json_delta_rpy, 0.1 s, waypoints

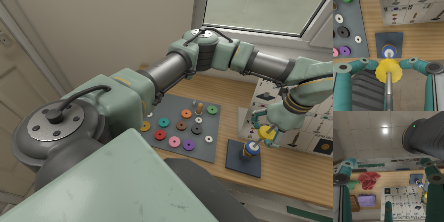R 385 -401 464, 0 0 -100, 0 100 0, 142, tips 0 -82 147, 71 41 147, -71 41 147. L 501 30 219, 0 1 -100, 86 -51 -1, 48, tips 0 33 137, 27 -16 136, -27 -16 136. Base. Head 48 52. Camera 76 54 694, 40 45 -79, 74 -67 0

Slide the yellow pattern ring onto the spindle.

{"right": {"position": {"x": 0.0, "y": 0.5, "z": 0.3}, "rotation": {"roll": -0.1, "pitch": -0.1, "yaw": 0.0}}, "left": {"position": {"x": 0.0, "y": 0.0, "z": -16.0}, "rotation": {"roll": 0.0, "pitch": -0.2, "yaw": 0.0}, "grip": 0.23, "thumb": {"thumb_x": 0.0, "thumb_y": -1.0, "thumb_z": 0.0}, "index": {"index_x": -2.0, "index_y": 1.0, "index_z": 0.0}, "middle": {"middle_x": 1.0, "middle_y": 1.0, "middle_z": 0.0}}, "base": {"forward": 0.0, "left": -0.2, "turn_left": 0.0}}
